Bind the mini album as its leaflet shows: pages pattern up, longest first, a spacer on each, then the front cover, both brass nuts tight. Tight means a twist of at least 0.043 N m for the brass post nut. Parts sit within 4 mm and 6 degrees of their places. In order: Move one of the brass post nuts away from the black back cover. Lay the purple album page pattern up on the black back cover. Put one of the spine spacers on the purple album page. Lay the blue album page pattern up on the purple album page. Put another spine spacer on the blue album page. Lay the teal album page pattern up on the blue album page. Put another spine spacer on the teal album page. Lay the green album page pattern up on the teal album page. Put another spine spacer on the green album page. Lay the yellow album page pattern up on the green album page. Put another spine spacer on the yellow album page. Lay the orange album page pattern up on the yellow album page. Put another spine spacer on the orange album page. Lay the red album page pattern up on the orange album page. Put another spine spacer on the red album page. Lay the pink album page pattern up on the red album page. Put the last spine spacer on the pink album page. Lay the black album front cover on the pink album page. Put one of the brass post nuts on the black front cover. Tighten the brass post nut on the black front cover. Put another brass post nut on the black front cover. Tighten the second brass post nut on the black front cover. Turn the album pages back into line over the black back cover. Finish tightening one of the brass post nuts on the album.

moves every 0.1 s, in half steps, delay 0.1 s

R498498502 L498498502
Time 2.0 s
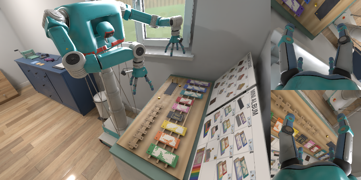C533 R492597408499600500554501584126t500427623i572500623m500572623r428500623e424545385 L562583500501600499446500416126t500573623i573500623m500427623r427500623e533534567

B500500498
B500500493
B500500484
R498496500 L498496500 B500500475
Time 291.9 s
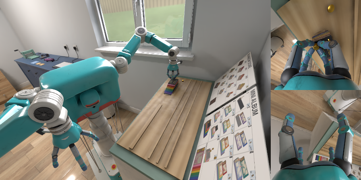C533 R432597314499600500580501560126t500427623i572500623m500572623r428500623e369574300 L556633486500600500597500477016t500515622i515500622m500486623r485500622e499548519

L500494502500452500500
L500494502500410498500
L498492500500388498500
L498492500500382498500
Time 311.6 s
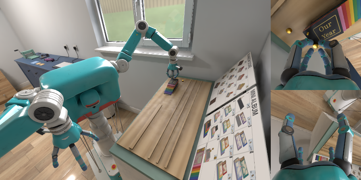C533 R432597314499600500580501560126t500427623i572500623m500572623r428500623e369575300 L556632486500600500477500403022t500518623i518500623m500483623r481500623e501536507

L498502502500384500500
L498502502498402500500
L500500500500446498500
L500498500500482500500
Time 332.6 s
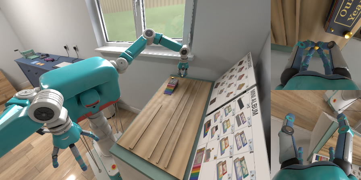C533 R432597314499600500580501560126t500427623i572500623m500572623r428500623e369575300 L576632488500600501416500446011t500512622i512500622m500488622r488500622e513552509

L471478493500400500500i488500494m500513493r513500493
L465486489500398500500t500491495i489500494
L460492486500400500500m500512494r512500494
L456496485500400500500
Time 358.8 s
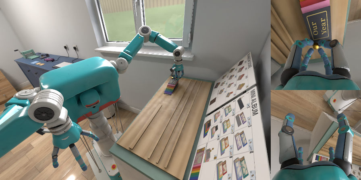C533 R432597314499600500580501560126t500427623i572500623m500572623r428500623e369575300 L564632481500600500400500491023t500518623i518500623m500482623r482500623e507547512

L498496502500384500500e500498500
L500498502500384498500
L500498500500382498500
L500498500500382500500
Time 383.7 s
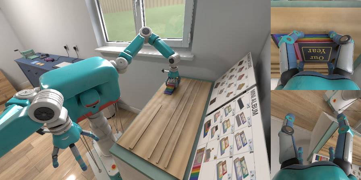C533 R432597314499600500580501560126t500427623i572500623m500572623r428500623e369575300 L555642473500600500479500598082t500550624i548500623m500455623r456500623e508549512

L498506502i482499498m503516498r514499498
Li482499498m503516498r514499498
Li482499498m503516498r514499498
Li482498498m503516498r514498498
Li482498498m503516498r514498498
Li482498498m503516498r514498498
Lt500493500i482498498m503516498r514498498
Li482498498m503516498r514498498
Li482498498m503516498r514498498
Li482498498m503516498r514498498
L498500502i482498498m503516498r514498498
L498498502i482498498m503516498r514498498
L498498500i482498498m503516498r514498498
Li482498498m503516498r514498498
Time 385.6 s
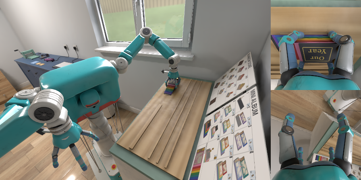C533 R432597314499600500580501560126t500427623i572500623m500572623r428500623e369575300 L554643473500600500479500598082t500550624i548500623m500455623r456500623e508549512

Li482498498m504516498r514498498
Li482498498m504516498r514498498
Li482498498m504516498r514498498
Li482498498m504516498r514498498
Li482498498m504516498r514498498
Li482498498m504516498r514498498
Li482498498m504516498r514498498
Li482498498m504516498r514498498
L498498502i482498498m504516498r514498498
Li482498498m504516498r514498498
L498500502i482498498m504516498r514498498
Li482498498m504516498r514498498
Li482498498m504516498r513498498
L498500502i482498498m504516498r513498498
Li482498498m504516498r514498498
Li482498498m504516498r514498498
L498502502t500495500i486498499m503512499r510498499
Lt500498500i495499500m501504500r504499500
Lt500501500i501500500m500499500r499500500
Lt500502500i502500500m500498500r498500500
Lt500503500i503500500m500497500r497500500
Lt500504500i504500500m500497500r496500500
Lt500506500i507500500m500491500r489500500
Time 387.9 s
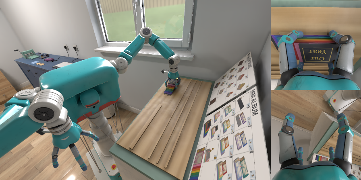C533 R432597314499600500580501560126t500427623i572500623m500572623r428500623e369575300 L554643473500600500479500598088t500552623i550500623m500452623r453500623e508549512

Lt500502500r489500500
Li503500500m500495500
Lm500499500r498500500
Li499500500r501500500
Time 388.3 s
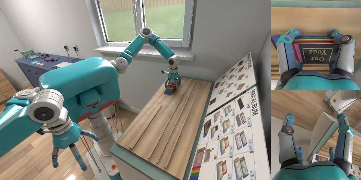C533 R432597314499600500580501560126t500427623i572500623m500572623r428500623e369575300 L554643473500600500479500598098t500556624i556500623m500444623r443500623e508549512

Lr502500500
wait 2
L498488500
L498476500
L500462502
L500454502
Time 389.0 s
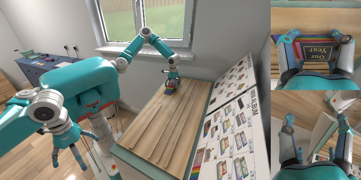C533 R432597314499600500580501560126t500427623i572500623m500572623r428500623e369575300 L554641473500600500479500598098t500556624i556500623m500444623r444500623e507548512

L500452500
L498452500
L500462500
L500472500
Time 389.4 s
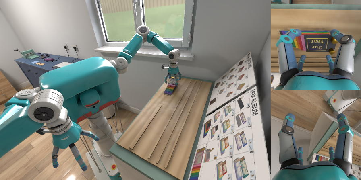C533 R432597314499600500580501560126t500427623i572500623m500572623r428500623e369574300 L554632473500600500479500598098t500556624i556500623m500444623r444500623e504546514

L500484500
hold
hold
hold
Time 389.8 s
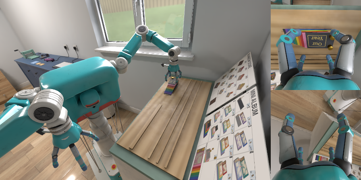C533 R432597314499600500580501560126t500427623i572500623m500572623r428500623e369575300 L554628473500600500479500598098t500556624i556500623m500444623r444500623e502545514

L505498507500498500500t500493500i491500500m500508500r508500500
L510496512498496500500t500489500i487500500m500511500r512500500
L516496515498494500500i488500500m500511500r512500500
L520494515500492500500t500494500i488500500m500512500r512500500
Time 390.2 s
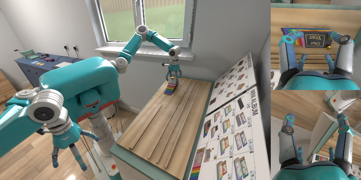C533 R432597314499600500580501560126t500427623i572500623m500572623r428500623e369575300 L556628475500600500477500597083t500548624i547500623m500452623r452500623e502545514

L522494517500490500500t500496500i488500500m500512500r512500500
L522496517500490500500t500496500i488500500m500512500r512500500
L522496517500492500500t500492500i488500500m500512500r512500500
L522494517500492500500t500488500i489500500m500513500r512500500
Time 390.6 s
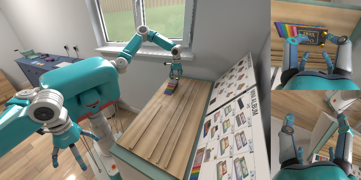C533 R432597314499600500580501560126t500427623i572500623m500572623r428500623e369575300 L561627478500600500470500595064t500542624i533500623m500465623r465500623e504546514

L518494515500492500500t500487500i495500500m500506500r506500500
L514496512500494500500t500487500i495500500m500506500r506500500
Lt500496498i494500498m500507498r507500498
Lt500496500i498500500m500503500r502500500
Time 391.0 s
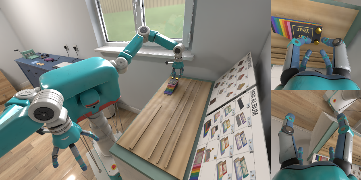C533 R432597314499600500580501560126t500427623i572500623m500572623r428500623e369575300 L564627481500600499465500594039t500526624i525500623m500474623r475500623e505547513

Lt500496499i496500499m500505499r505500499
Lt500491498i491500497m500509497r509500497
Lt500499500i501500500m500499500r499500500
Lt500502501i504500501m500496501r496500501
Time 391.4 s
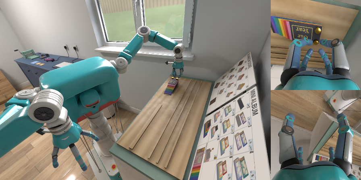C533 R432597314499600500580501560126t500427623i572500623m500572623r428500623e369575300 L564627481500600500466500594025t500520622i518500621m500482621r482500621e505547513

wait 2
Li501500501
hold
L500498502t500496500i497500500m500504500r504500500
L500504502t500497499i496500499m500504499r504500499
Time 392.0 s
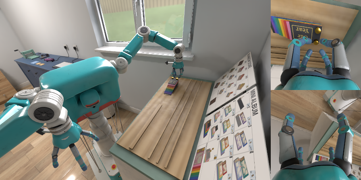C533 R432597314499600500580501560126t500427623i572500623m500572623r428500623e369575300 L564627481500600500466500594033t500523623i524500623m500477623r477500623e505547513

L500514500t500493497i490500496m500510496r510500496
L500520500t500498499i498500499m500502499r502500499
L500520500502500498500t500496499i494500498m500506498r506500498
L500516502t500502501i502500501m500498501r498500501
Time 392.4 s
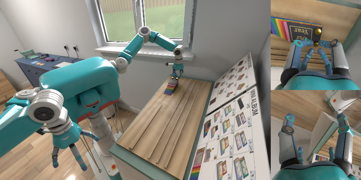C533 R432597314499600500580501560126t500427623i572500623m500572623r428500623e369575300 L565630481500600500465500594021t500518622i518500621m500483621r483500621e506548513

L500512502t500497499i495500499m500505499r505500499
L500506500t500501501i502500501m500498501r498500501
Lt500497499i496500499m500504499r504500499
Lt500503501i504500502m500495502r495500502
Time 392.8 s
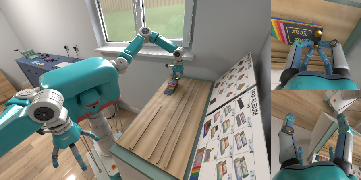C533 R432597314499600500580501560126t500427623i572500623m500572623r428500623e369575300 L565633481500600501465500594019t500517622i516500621m500485621r485500621e507548512

Lt500503501
Lt500499502i500500502m500500502r500500502
Lt500497501i497500501
Lt500496500i496500500m500504500r504500500
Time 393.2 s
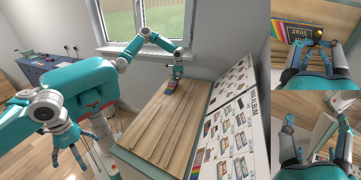C533 R432597314499600500580501560126t500427623i572500623m500572623r428500623e369575300 L565633480500600501466500594022t500518623i518500623m500483623r483500623e507548512

Lt500495500i495500500m500505500r505500500
Lt500495500i495500500m500505500r505500500
Lt500497500i497500500m500505500r505500500
Lm500501499r501500499
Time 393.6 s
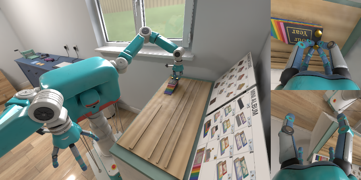C533 R432597314499600500580501560126t500427623i572500623m500572623r428500623e369575300 L565633481500600501465500594013t500514624i514500624m500487624r487500624e507548512

Lt500495497i493500496m500506496r506500496
Lt500491495i488500493m500511494r510500494
Lt500492496i488500494
Lm500510495
Li489500495r509500496
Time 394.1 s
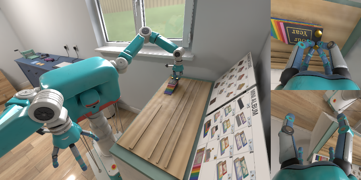C533 R432597314499600500580501560126t500427623i572500623m500572623r428500623e369575300 L565633480500600501466500594011t500513623i513500623m500488623r488500622e507548512

L500496502500502500500
L500498502500516500500
L500498502500534500500
L498498502500542500500
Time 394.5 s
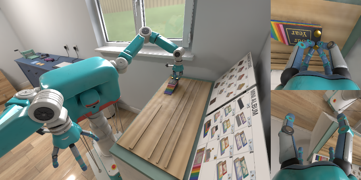C533 R432597314499600500580501560126t500427623i572500623m500572623r428500623e369575300 L565633481500600501473500596011t500512623i513500623m500488623r488500623e507548512

L500498502500540500500e499508506
L500498500500524500500
hold
L500498502498502500500
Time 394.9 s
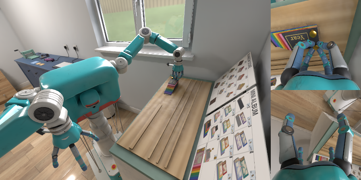C533 R432597314499600500580501560126t500427623i572500623m500572623r428500623e369575300 L565633481501600501496500600011t500512623i513500623m500488623r488500623e507549513

hold
L500498502500500500500
L500498500500502500500t500492496i488500494m500511495r511500495
L498498500500522500500t500491495i487500493m500512493r512500493
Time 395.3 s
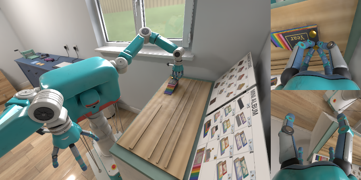C533 R432597314499600500580501560126t500427623i572500623m500572623r428500623e369575300 L565633481501600500497500600011t500512623i513500623m500488623r488500623e507549513

L498498502500542500500m500513493
L500498502500552500500
L500498502500550500500
L500498502500532500500
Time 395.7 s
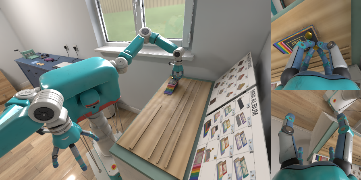C533 R432597314499600500580501560126t500427623i572500623m500572623r428500623e369575300 L565633481501600500527500596010t500512623i512500623m500488623r489500622e507549513

hold
hold
Lt500493497i490500495m500509496r509500496
Lt500498499i497500499m500503499r503500499
Lt500501500i501500500m500499500r499500500
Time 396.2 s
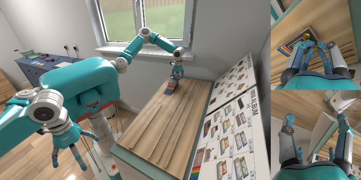C533 R432597314499600500580501560126t500427623i572500623m500572623r428500623e369575300 L565633481501600500535500594010t500512623i512500623m500488623r488500622e507550514

L500498500t500502500i502500500m500498500r498500500
Lt500503500i503500500m500497500r497500500
Lt500504500i503500500m500497500r496500500
Li503500500r497500500
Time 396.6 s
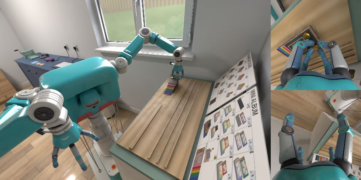C533 R432597314499600500580501560126t500427623i572500623m500572623r428500623e369575300 L565633481501600500535500594016t500515623i515500623m500485623r486500623e507550513

Lm500498500
Li502500500r499500500
Lr499500500
L498496502m500499500
L498494502
L500492500
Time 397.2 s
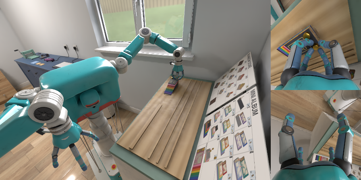C533 R432597314499600500580501560126t500427623i572500623m500572623r428500623e369575300 L565633481501600500535500594021t500517623i518500623m500483623r483500623e507550514

L500492500
L500494500500492500500
L498494502500454500500t500501500r499500500
L498496502500410500500
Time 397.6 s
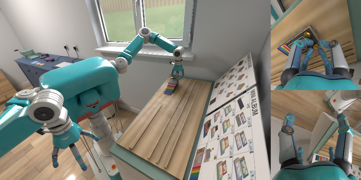C533 R432597314499600500580501560126t500427623i572500623m500572623r428500623e369575300 L565632480501600500533500594022t500517623i518500623m500482623r483500623e507549514

L500498502500388500500
L500498500500386498500
L500498502500384498500
L500498502500384500500
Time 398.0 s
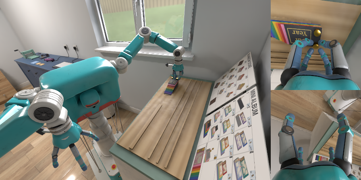C533 R432597314499600500580501560126t500427623i572500623m500572623r428500623e369575300 L565632481501600500461500592023t500518623i518500623m500482623r482500623e507548513

L500500502500384500500
L498502500500384500500
L498502500500384498500e502502498
L500500500500392498500
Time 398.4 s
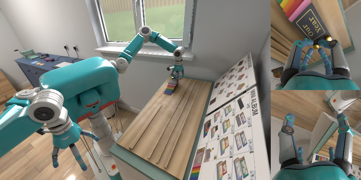C533 R432597314499600500580501560126t500427623i572500623m500572623r428500623e369575300 L565632481500600501405500531023t500518623i518500623m500482623r482500623e507547511

L500500502500430500500
hold
L498498500500496500500
hold
